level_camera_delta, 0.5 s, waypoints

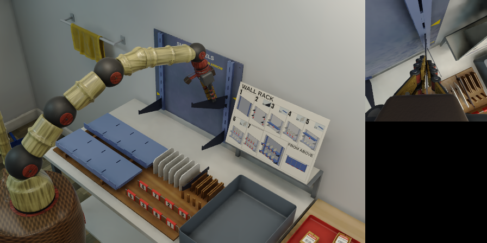R 148 1100 1648, 30 94 16, 41 3 -91, 3. Camera 1425, 0 60 80, 100 -1 0

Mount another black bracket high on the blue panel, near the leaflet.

R513498487501472500497
